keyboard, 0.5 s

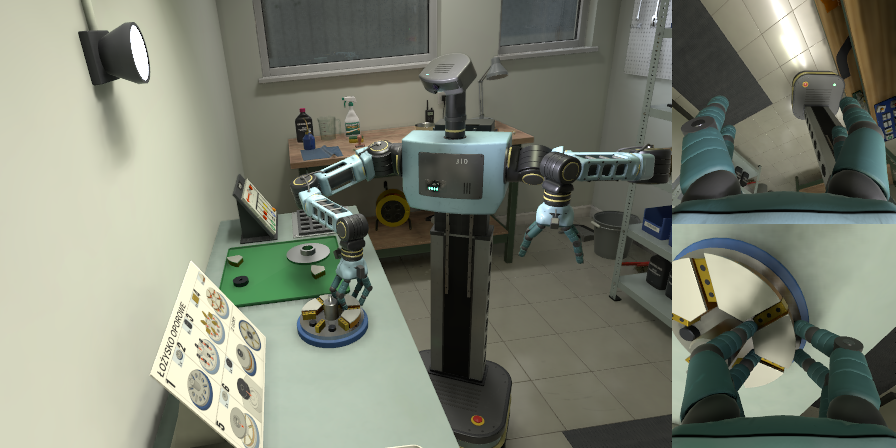R -13 726 1135, -7 100 -4, 86 8 51, 36, tips 18 -35 132, 19 17 131, -19 17 131, -19 -34 132. L 497 575 1058, 0 100 0, -91 0 42, 112, tips 19 66 131, 19 -66 131, -19 -66 131, -19 66 131. Base. Camera 783, -3 40 92, 100 8 0

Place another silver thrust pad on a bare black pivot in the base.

R> d1 f1 z33 thumb 0 -11 -3 index 0 1 0 middle 0 2 -1 ring 0 1 0
